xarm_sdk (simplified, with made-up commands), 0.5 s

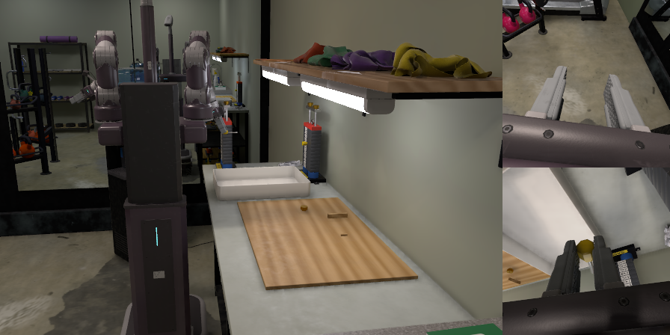R 299 -322 258, -12 -40 -91, 97 -26 -1, 20. L 460 422 402, 23 85 -48, 96 -27 -2, 46. Base. Camera -1913 -141 662, 96 -14 -26, -14 -99 0
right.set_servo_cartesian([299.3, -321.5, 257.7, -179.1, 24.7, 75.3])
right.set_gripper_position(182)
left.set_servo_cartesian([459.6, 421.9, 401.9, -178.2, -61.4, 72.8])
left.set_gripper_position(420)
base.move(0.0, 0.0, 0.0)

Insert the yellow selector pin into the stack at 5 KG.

right.set_servo_cartesian([362.9, -272.6, 238.0, -179.3, 24.7, 83.2])
right.set_gripper_position(12)
left.set_servo_cartesian([461.2, 421.8, 401.0, -178.1, -61.3, 72.7])
base.move(-0.1, 0.0, 0.0)
